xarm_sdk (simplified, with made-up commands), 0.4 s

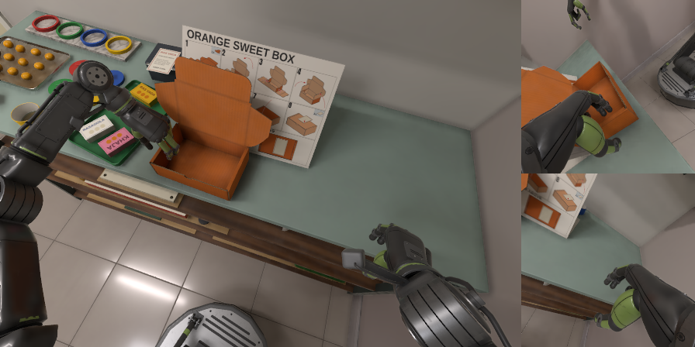R 498 -163 1015, 1 0 -100, 100 -1 1, 57, tips 15 11 124, 24 83 126, 6 83 125, -10 40 66, -21 39 60. L 504 418 921, -1 -2 -100, -14 99 -2, 52, tips 15 -13 124, 24 -80 125, 6 -80 125, -10 -40 66, -22 -39 59. Base. Camera 299 24 1510, 43 18 -89, 49 -87 6
right.set_servo_cartesian([497.9, -162.9, 1014.6, 179.5, -0.3, 89.6])
right.set_gripper_position(507)
right.move_thumb(14.9, 10.6, 124.2)
right.move_index(24.2, 82.7, 125.7)
right.move_middle(6.5, 83.0, 125.0)
right.move_ring(-9.5, 39.9, 65.9)
right.move_little(-21.2, 38.6, 59.6)
left.set_servo_cartesian([503.9, 418.0, 921.5, -178.9, -0.5, -171.8])
left.set_gripper_position(459)
left.move_thumb(15.0, -13.4, 124.2)
left.move_index(23.8, -80.1, 125.2)
left.move_middle(6.3, -80.2, 125.2)
left.move_ring(-9.9, -40.1, 66.0)
left.move_little(-21.6, -39.1, 59.5)
base.move(0.0, 0.0, 0.0)

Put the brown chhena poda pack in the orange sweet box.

right.set_servo_cartesian([497.8, -163.2, 1014.6, 179.5, -0.3, 89.6])
right.set_gripper_position(508)
right.move_thumb(15.1, 11.5, 124.4)
right.move_index(23.6, 82.1, 125.8)
right.move_middle(6.5, 83.2, 125.0)
right.move_little(-21.0, 38.6, 59.7)
left.set_servo_cartesian([505.3, 413.2, 967.5, -178.9, -0.5, -169.9])
left.set_gripper_position(457)
left.move_thumb(15.1, -13.3, 124.7)
left.move_index(23.8, -79.9, 125.2)
left.move_middle(6.4, -80.0, 125.1)
left.move_ring(-9.9, -40.3, 65.4)
left.move_little(-21.5, -39.2, 59.0)
